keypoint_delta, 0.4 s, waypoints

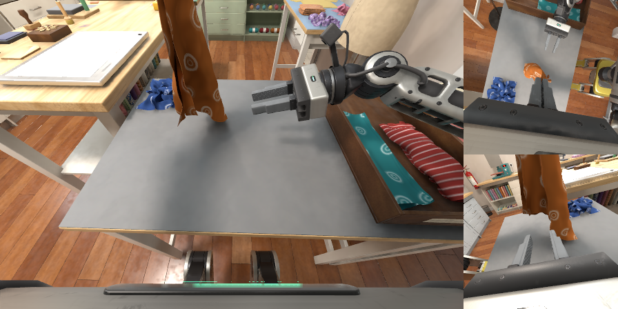R 56 213 303, -94 31 9, 9 -2 100, 35. L -111 -42 345, 42 91 -1, -2 0 -100, 2. Base. Head 0 53. Camera 352, 0 80 61, 100 0 0

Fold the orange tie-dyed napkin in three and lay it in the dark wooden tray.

R464501458494488515500487514 L500500500500500496500500505 B500500500
